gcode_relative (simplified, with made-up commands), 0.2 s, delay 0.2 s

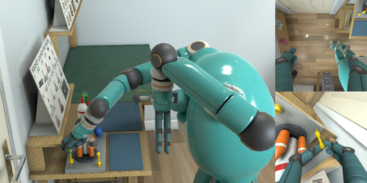R 586 85 102, 52 -13 -84, 63 72 28, 9, tips 0 -10 144, 12 14 145, -12 20 147. L 259 391 369, 0 0 -100, 0 -100 0, 126, tips 0 75 145, 12 -74 147, -12 -74 147. Base. Camera 338 1277 941, -1 -90 -44, -100 1 0

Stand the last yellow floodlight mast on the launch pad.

T1 G91 G1 X0.3 Y0.7 Z-3.4 A0.2 B-0.1 C0.0 S0.0
